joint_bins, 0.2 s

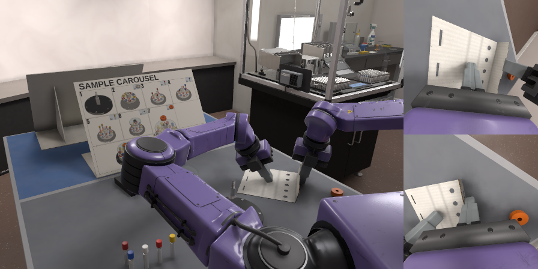R joints 113 22 70 91 77 85 68, 548 -36 18, 22 5 -97, -43 -89 -14, 0. L joints 104 40 75 91 103 64 3, 569 63 18, 12 -55 -83, -39 -79 47, 0. Torso joints 576. Base. Camera -242 398 511, 91 -15 -39, -16 -99 1

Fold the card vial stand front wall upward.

127 129 129 128 128 127 128 0 128 128 128 128 128 128 128 0 128 128 128 128
